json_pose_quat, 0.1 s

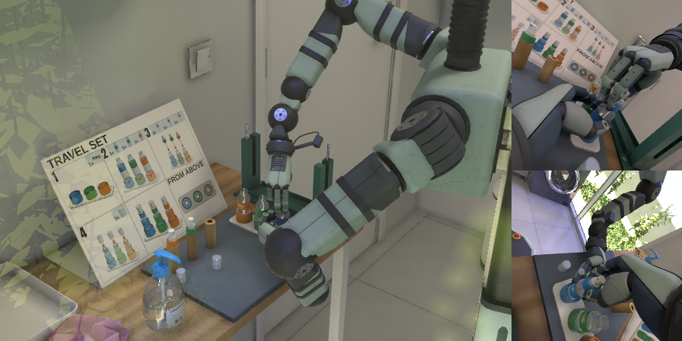R 405 11 100, 0 -1 -100, -22 97 0, 14, tips 10 25 104, 20 53 105, 5 51 104, -8 34 50. L 405 15 69, 3 -100 -6, -100 -3 1, 24, tips 12 -21 104, 21 -57 105, 6 -58 104, -8 -36 47. Base. Camera -62 1332 953, 33 -81 -48, -93 -37 0
{"right": {"position": [0.405, 0.011, 0.100], "rotation": [0.002, 0.112, -0.994, 0.003], "gripper": 0.014, "thumb": [0.010, 0.025, 0.104], "index": [0.020, 0.053, 0.105], "middle": [0.005, 0.051, 0.104], "ring": [-0.008, 0.034, 0.050]}, "left": {"position": [0.405, 0.015, 0.069], "rotation": [0.479, 0.525, -0.504, 0.492], "gripper": 0.024, "thumb": [0.012, -0.021, 0.104], "index": [0.021, -0.057, 0.105], "middle": [0.006, -0.058, 0.104], "ring": [-0.008, -0.036, 0.047]}, "base": [0.000, 0.000, 0.000]}

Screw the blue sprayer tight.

{"right": {"position": [0.404, 0.011, 0.102], "rotation": [0.003, -0.140, -0.990, 0.000], "gripper": 0.000, "thumb": [0.016, 0.049, 0.094], "index": [0.018, 0.040, 0.100], "middle": [0.005, 0.042, 0.100]}, "left": {"position": [0.406, 0.015, 0.069], "rotation": [0.478, 0.526, -0.503, 0.491], "gripper": 0.009, "thumb": [0.018, -0.059, 0.085], "index": [0.018, -0.040, 0.099], "middle": [0.004, -0.039, 0.096]}, "base": [0.000, 0.000, -0.001]}
